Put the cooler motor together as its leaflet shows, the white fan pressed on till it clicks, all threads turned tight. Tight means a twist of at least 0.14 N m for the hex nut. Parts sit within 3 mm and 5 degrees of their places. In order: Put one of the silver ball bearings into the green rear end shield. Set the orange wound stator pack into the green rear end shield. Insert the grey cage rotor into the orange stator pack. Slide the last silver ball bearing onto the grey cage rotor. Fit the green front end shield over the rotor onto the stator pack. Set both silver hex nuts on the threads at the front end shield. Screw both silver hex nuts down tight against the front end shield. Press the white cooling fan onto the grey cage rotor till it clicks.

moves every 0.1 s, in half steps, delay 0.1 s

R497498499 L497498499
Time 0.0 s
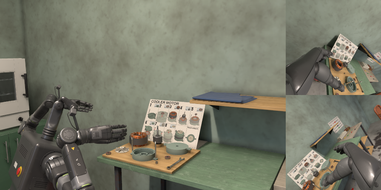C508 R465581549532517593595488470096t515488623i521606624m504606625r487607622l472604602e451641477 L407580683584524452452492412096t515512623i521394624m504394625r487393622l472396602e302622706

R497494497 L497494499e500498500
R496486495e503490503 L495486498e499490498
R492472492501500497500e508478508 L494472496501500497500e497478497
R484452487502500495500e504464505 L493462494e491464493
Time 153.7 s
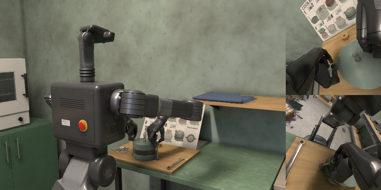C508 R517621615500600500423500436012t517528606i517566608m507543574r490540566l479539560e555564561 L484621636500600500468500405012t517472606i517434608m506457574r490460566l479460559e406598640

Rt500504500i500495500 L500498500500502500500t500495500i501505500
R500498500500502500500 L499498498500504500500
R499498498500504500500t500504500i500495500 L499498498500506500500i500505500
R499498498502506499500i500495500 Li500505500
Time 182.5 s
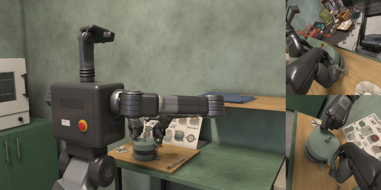C508 R518621614500600500468500595002t516534606i519558609m507545563r490543556l478542551e571554529 L485621634500600500459500591003t519467607i518443609m506455563r490457556l478459551e402576653

R499500498500508500500 L498500496500508500500
R499500498500512500500 L498500496500512500500
R499500498500518500500e499502503 L498500496500518500500
R501500497500526500500 L498500496500526500500
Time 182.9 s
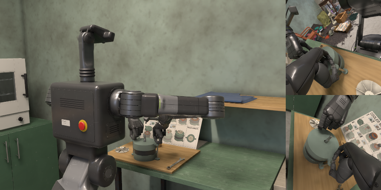C508 R518621614500600500473499596002t516534606i518558609m507545563r490543556l478542551e571555529 L485621634500600500465500594003t520467607i518443609m506455563r490457556l478459551e403576653

R501500497500532500500 L498500496500532500500
R499500498500524500500 L498500496500524500500
R499500498
hold
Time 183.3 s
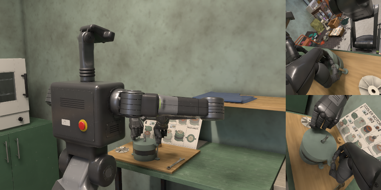C508 R519621614500600501489499599002t516534606i518558609m507545563r490543556l478542551e571557529 L485621634500600500481500598003t521467607i518443609m506455563r490457556l478459551e408575653

Lt498482488
hold
Rt504513493i503486492 Lt498488494i503514491
Rt501503499i501496499 Lt500497498i501504498
Rt500499500i500501500 Lt500501500i500499500
Rt500498500i500502500 Lt500502500i500498500
Rt500497500i500502500 Lt500503500
Rt500497500i500502500 Lt500503500i500497500
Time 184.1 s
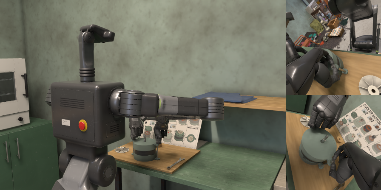C508 R519621614500600500490500599004t516533606i518559609m507545563r490543556l478542551e570557529 L485621634500600500481500598005t522469607i518442609m506455563r490457556l478459551e408575653

Rt500494500i499507499m500499503r500499502l500499502 Lt499506500i499492499m500501503r500501502l500501501
Rt501496500m500499506r500497503l500499504 Lt497505499i499493499m500500506r500503503l501503503
Rt501499500i499504499m500500506r500498506l500499503 Lt497502499m500500506r500502506l501502505
Rt501501500m500500506r500499504l501499505 Lt498498500m500500506r500501504
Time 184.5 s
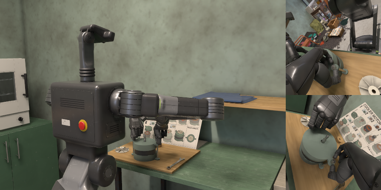C508 R519622614500600500489500599012t516527606i517566608m507544566r490541558l478541553e570557530 L485621634500600500481500598014t520475607i518435608m506456566r490458557l478460552e408575653

Rt501501500m500500506r500500503 Lt499497500m500501505
Rr500500502l501499504 Lt499498500m500501504r500500502l500499503
Rr500500502l500500502
Rr500500502 Lr500500502l500500503
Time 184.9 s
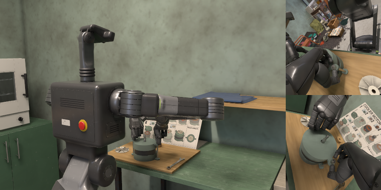C508 R519621614500600500489500599012t517528606i517566608m507544573r490540563l479539558e570557530 L485621634500600500481500598012t518473606i517433608m506457573r490459562l479461556e408575653

Rr500500502l500500501 Lr500500502
Rr500500502 L497498499
Lr500500502
hold
L496498500
hold
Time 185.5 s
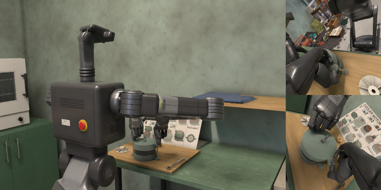C508 R519621614500600500489500599012t517528606i517566608m507544574r490540566l479539560e570557530 L485621634500600500481500598012t518472606i517433608m506457574r490460566l478461559e408575653

hold
hold
R497484499 L500484500t499504500i499496500
R499468498 L500470500501498502500t499508501i499492500
R506450498508500494500 L503466507499484503500t499507500
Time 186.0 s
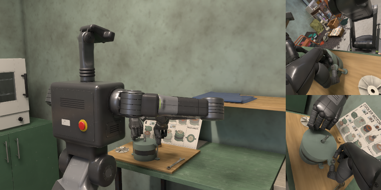C508 R519621614500600500489500599012t517528606i517566608m507544574r490540566l479539560e570557530 L485621634500600500481500598013t517473606i517433608m506457574r490460566l478461559e408575653

R513444495515498489500 L507476517498468505500
R532440489524498485500 L508484529497452508500
R552442484530498483500 L505486537495442509500t500501500e473488507
R568454482532498482500 L498492542493436509500
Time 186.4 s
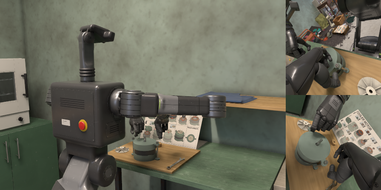C508 R522611614505599509488491599012t517528606i517566608m507544574r490540566l479539560e572553524 L486616637497600498464500593024t517480606i516426608m506457574r490460566l478461559e406573654

R573466482532496482500 L491496545492434508500
R565480485529496486500 L486502543492434508500
R555488487523498488500 L479508542492432506500
R539494490516498491500 L474514537489434505500
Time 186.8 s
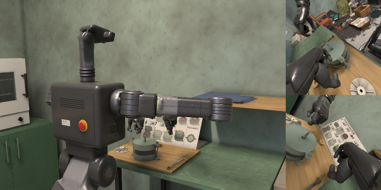C508 R536604611516594529485473595012t517528606i517566608m507544574r490540566l479539560e572553507 L485615645493599491428501569024t517480606i516425608m506457574r490460566l478461559e398572655

R527496493510500493500 L472516536488434503500
R514498496 L468520533488434503500e431498490
R506498498504500498500 L467522529488432503500
L464524522489432500500
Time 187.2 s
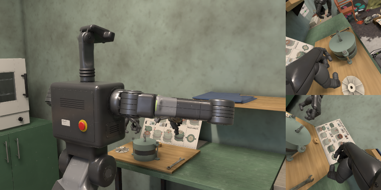C508 R542603610520591537483466592012t517528606i517566608m507544574r490540566l479539560e571554500 L481618652496598481405502532024t517481606i516425608m506457574r490460566l478461559e385573653

L464526518488434498500
L462528512488434497500
L462530508488434497500
L465530500490434496500
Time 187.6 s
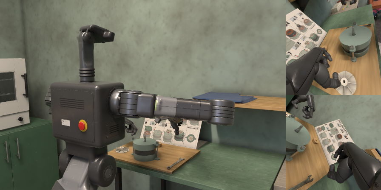C508 R542603610520590538482465592012t517528606i517566608m507544574r490540566l479539560e571554500 L474623656506596474401503488024t517481606i516425608m506457574r490460566l478461559e372573650

L467530494491436495500
L474526489491444493500
L477522488493452494500
L484518487494460496500
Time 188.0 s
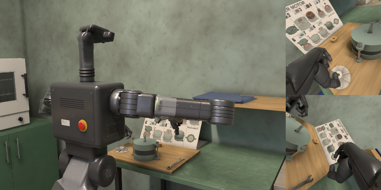C508 R542603610520590538482465592012t517528606i517566608m507544574r490540566l479539560e571554500 L469629655521594473414504449024t517481606i516425608m506457574r490460566l478461559e361573644

L488516488496466495500
L492520492498478496500
L496524495
L500518500
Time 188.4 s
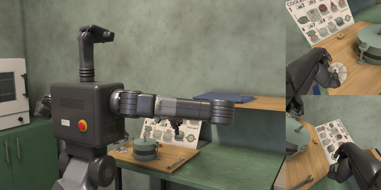C508 R542603610520590538482465592012t517528606i517566608m507544574r490540566l479539560e571554500 L466633653529593476428505431024t517481606i516425608m506457574r490460566l478461559e357577641

hold
L500500500
hold
hold
hold
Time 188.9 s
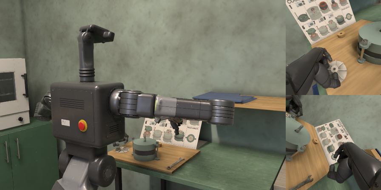C508 R542603610520590538482465592012t517528606i517566608m507544574r490540566l479539560e571554500 L466635653530593477428505430024t517481606i516425608m506457574r490460566l478461559e357578640

hold
L501498502
hold
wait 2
L502508499
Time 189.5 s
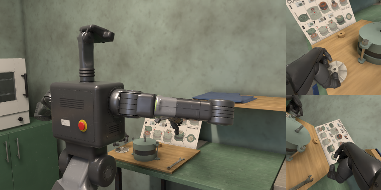C508 R542603610520590538482465592012t517528606i517566608m507544574r490540566l479539560e571554500 L466635654529593477428505430024t517481606i516425608m506457574r490460566l478461559e357578640

L502516499
L501526497
L500528500
L500526500
